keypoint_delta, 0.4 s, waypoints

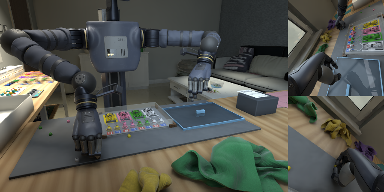R -142 319 436, 0 100 0, 30 0 -96, 0, tips 17 35 107, 18 56 109, 7 43 74, -10 40 66, -21 39 60. L 196 221 669, -1 100 0, 54 0 84, 7, tips 15 -31 125, 16 -63 126, 6 -43 74, -10 -40 66, -21 -39 59. Base. Camera 324, -1 30 95, 100 2 0

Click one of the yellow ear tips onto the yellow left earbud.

R500501500499501501499501501t501508494i502491494m500500496r500500496l501500497 L500500500t499501500i500501500m500500499r500500500l501500499 B500500500
